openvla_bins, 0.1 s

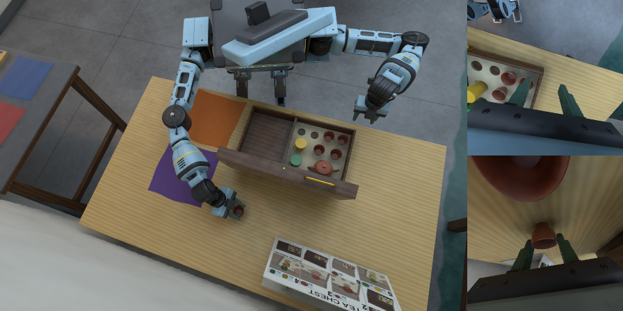R 24 228 1188, 64 48 61, 38 -88 29, 46. L 511 -144 1151, 11 36 93, 96 22 -20, 55. Base. Camera 1222, -11 -35 -93

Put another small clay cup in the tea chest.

127 127 127 128 128 128 99 128 128 128 128 128 128 127 128 128 128
